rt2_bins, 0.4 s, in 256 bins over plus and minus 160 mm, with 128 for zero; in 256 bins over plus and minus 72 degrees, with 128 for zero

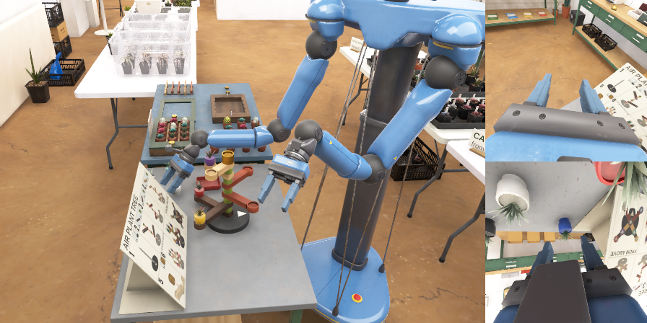R 589 -526 97, 66 -16 -73, 25 97 1, 56. L 696 45 383, 85 15 -50, 17 -99 0, 56. Base. Camera 1343 476 989, -65 -54 -53, -65 76 2

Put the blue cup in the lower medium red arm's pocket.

0 134 126 119 128 128 127 104 128 128 128 128 128 128 104 128 128 128
